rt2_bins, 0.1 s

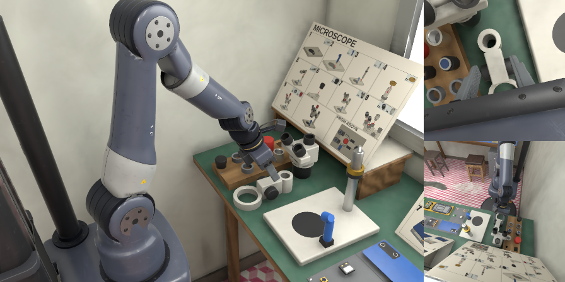R 476 63 88, 43 -5 -90, -9 -100 1, 51. Base. Camera -2 -611 766, 34 75 -57, 89 -45 -6

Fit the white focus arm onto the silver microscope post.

0 129 128 127 128 128 128 137 128 128 128
